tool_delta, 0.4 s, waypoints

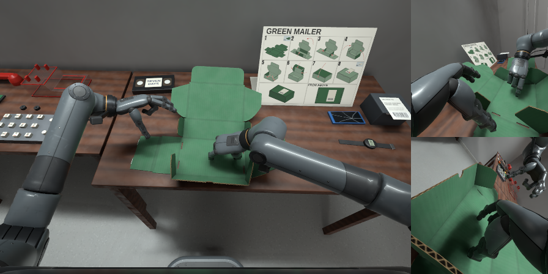R 64 618 361, -1 98 22, -99 -4 12, 45, tips 15 4 123, 27 88 125, 6 44 73, -13 40 65. L -149 504 423, 59 79 -15, -67 37 -64, 96, tips 17 13 122, 29 -106 123, 6 -107 125, -13 -40 67. Base. Head 0 54. Camera 638, 0 81 58, 100 0 0

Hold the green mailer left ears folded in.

R503496512500501500502t502500500i500501500m500500500r500500500 L491484513511522475500t500500500i500500500m500500500r500500500 B500500500 E500500
